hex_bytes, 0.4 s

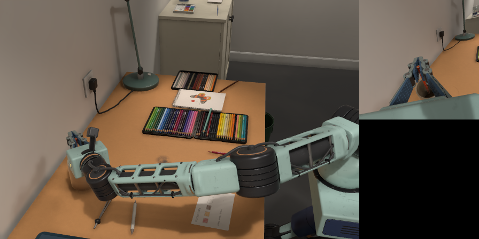R -313 646 915, -48 15 86, 87 0 49, 3. Camera 822, 0 54 84, 100 0 0

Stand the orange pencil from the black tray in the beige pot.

7ED801805800800800FFF
